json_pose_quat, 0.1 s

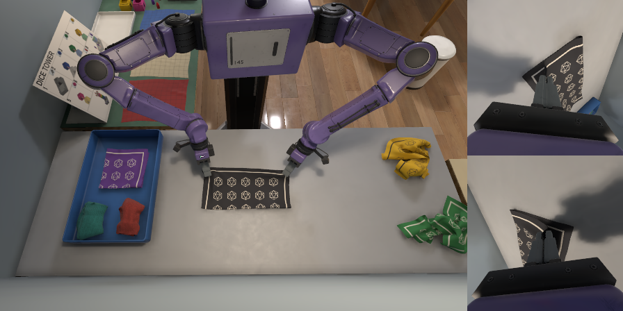R 424 -212 827, 53 10 -84, -83 -12 -54, 6. L 450 107 827, 37 -40 -84, 63 -56 54, 2. Base. Camera 786 -124 1757, -42 2 -91, 8 100 -1
{"right": {"position": [0.424, -0.212, 0.827], "rotation": [0.221, -0.728, 0.624, -0.176], "gripper": 0.006}, "left": {"position": [0.450, 0.107, 0.827], "rotation": [0.270, 0.878, 0.385, 0.091], "gripper": 0.002}, "base": [0.000, 0.000, 0.000]}

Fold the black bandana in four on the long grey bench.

{"right": {"position": [0.416, -0.211, 0.815], "rotation": [0.232, -0.732, 0.612, -0.190], "gripper": 0.002}, "left": {"position": [0.442, 0.108, 0.814], "rotation": [0.277, 0.883, 0.362, 0.112], "gripper": 0.000}}
